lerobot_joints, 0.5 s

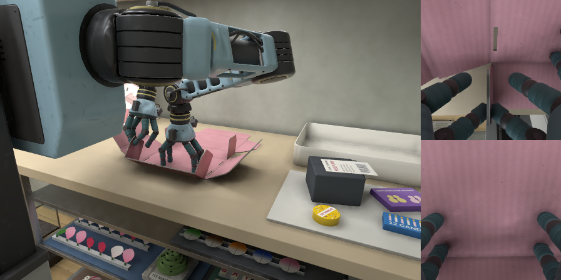R joints 87 28 -109 104 -98 71 -11, 410 -69 866, 0 0 -100, -2 -100 0, 93, tips 19 -55 131, 19 54 131, -19 55 131, -19 -55 131. L joints 82 27 -96 92 -77 91 -27, 387 76 922, -38 1 -93, -2 -100 0, 36, tips 19 25 131, 19 -27 130, -19 -7 130, -19 5 131. Torso joints 725. Base. Camera -280 -494 1223, 85 40 -33, 43 -90 1
{"right_j1.pos": 86.8, "right_j2.pos": 28.2, "right_j3.pos": -109.3, "right_j4.pos": 104.4, "right_j5.pos": -98.3, "right_j6.pos": 70.8, "right_j7.pos": -11.0, "right_grip.pos": 83, "right_thumb_x.pos": 18.5, "right_thumb_y.pos": -54.7, "right_thumb_z.pos": 130.7, "right_index_x.pos": 18.6, "right_index_y.pos": 54.4, "right_index_z.pos": 131.2, "right_middle_x.pos": -18.6, "right_middle_y.pos": 55.1, "right_middle_z.pos": 131.3, "right_ring_x.pos": -18.6, "right_ring_y.pos": -55.1, "right_ring_z.pos": 130.8, "left_j1.pos": 82.2, "left_j2.pos": 27.3, "left_j3.pos": -95.6, "left_j4.pos": 92.4, "left_j5.pos": -77.3, "left_j6.pos": 91.0, "left_j7.pos": -26.6, "left_grip.pos": 32, "left_thumb_x.pos": 18.7, "left_thumb_y.pos": 25.1, "left_thumb_z.pos": 130.9, "left_index_x.pos": 18.6, "left_index_y.pos": -26.6, "left_index_z.pos": 130.1, "left_middle_x.pos": -18.6, "left_middle_y.pos": -7.0, "left_middle_z.pos": 130.4, "left_ring_x.pos": -18.6, "left_ring_y.pos": 5.3, "left_ring_z.pos": 130.6, "t1.pos": 725.2, "forward.pos": 0.0, "left.pos": 0.0, "turn_left.pos": 0.0}

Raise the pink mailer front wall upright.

{"right_j1.pos": 85.9, "right_j2.pos": 28.2, "right_j3.pos": -109.8, "right_j4.pos": 103.7, "right_j5.pos": -99.1, "right_j6.pos": 69.7, "right_j7.pos": -11.4, "right_grip.pos": 82, "right_thumb_x.pos": 18.5, "right_thumb_y.pos": -54.8, "right_thumb_z.pos": 131.7, "right_index_x.pos": 18.6, "right_index_y.pos": 53.3, "right_index_z.pos": 131.8, "right_middle_x.pos": -18.6, "right_middle_y.pos": 54.7, "right_middle_z.pos": 131.3, "right_ring_x.pos": -18.6, "right_ring_y.pos": -57.7, "right_ring_z.pos": 130.4, "left_j1.pos": 84.6, "left_j2.pos": 28.1, "left_j3.pos": -96.9, "left_j4.pos": 94.8, "left_j5.pos": -86.6, "left_j6.pos": 85.1, "left_j7.pos": -25.0, "left_grip.pos": 32, "left_thumb_x.pos": 18.7, "left_thumb_y.pos": 25.5, "left_thumb_z.pos": 130.6, "left_index_x.pos": 18.6, "left_index_y.pos": -26.9, "left_index_z.pos": 130.1, "left_middle_x.pos": -18.6, "left_middle_y.pos": 26.9, "left_middle_z.pos": 104.6, "left_ring_x.pos": -18.6, "left_ring_y.pos": -29.6, "left_ring_z.pos": 103.6, "t1.pos": 724.7, "forward.pos": 0.0, "left.pos": -0.1, "turn_left.pos": 0.0}
